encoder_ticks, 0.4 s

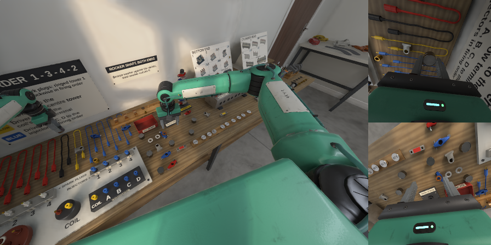R joints 88 31 -99 102 -93 80 -109, 563 -96 963, -1 0 -100, 0 100 0, 70. L joints 82 38 -91 39 91 -81 -75, 765 501 940, 0 -1 -100, 97 25 0, 34. Torso joints 690. Base. Camera 131 -24 1478, 62 -22 -76, -33 -94 0
3054,2396,918,3204,988,2960,810,70,2983,2486,1014,2488,3084,1124,1193,34,690,0,0,2048

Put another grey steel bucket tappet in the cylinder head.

3012,2240,917,3032,968,2940,796,62,2984,2486,1014,2490,3084,1124,1194,22,690,0,0,2048
